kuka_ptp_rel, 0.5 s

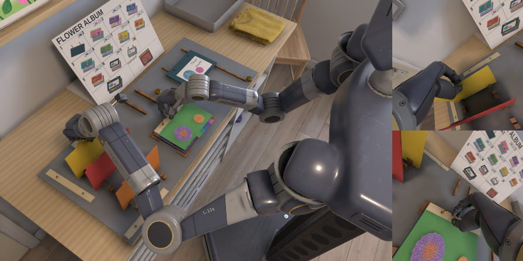R joints -16 34 -22 81 -10 -85 39, 543 9 62, -3 0 -100, 100 -6 -3, 5, tips 14 34 124, 23 51 125, 7 56 126, -10 42 58, -22 41 53. L joints 40 64 -60 70 43 -70 19, 655 273 144, 0 -1 -100, -100 0 0, 0, tips 15 -42 123, 22 -53 125, 7 -53 124, -11 -42 56, -22 -42 51. Torso joints 600. Base. Camera 162 547 941, 24 -51 -83, -85 -53 7

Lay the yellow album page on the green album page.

R: PTP_REL {A1 0.01, A2 -0.25, A3 -0.11, A4 0.09, A5 -0.29, A6 0.28, A7 0.14}
R: GRIP(29.6)
R: SET_thumb({thumb_x -1.5, thumb_y -15.6, thumb_z 1.8})
R: SET_index({index_x 0.2, index_y 17.8, index_z 0.8})
R: SET_middle({middle_x 0.4, middle_y 16.8, middle_z 2.0})
R: SET_ring({ring_x 0.1, ring_y -2.3, ring_z 8.4})
R: SET_little({little_x -0.3, little_y -1.1, little_z 4.4})
L: PTP_REL {A1 0.03, A2 -0.01, A3 0.00, A4 0.06, A5 0.00, A6 -0.02, A7 0.02}
